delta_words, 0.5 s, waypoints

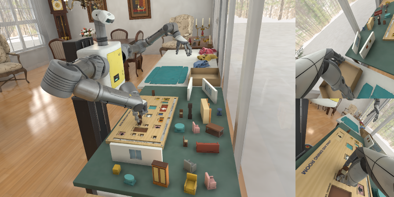R -87 548 958, 0 100 0, 38 0 92, 12, tips 15 31 134, 16 70 136, 7 47 80, -11 44 71. L 258 360 1654, 0 100 0, -71 0 70, 104, tips 9 10 133, 25 -112 135, 6 -113 135, -11 -113 131. Base. Camera 596, -3 41 91, 100 8 0

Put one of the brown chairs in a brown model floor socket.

R right 0 close 12t502510498i502487497m500500499r500500499 L right 0t500500500 B500500500
